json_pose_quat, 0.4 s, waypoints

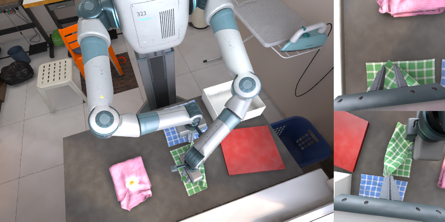R 480 35 105, 0 0 -100, 7 -100 0, 2. L 634 -36 15, 3 -14 -99, -98 -18 0, 28. Base. Camera 865 -131 1048, -53 9 -85, 27 96 -7
{"right": {"position": [0.480, 0.035, 0.105], "rotation": [0.001, 0.999, 0.035, -0.001], "gripper": 0.002}, "left": {"position": [0.634, -0.036, 0.015], "rotation": [0.044, 0.766, -0.639, 0.055], "gripper": 0.028}, "base": [0.000, 0.000, 0.000]}

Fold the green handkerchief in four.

{"right": {"position": [0.480, 0.036, 0.105], "gripper": 0.000}, "left": {"position": [0.633, -0.036, 0.016], "rotation": [0.043, 0.766, -0.639, 0.053], "gripper": 0.023}}
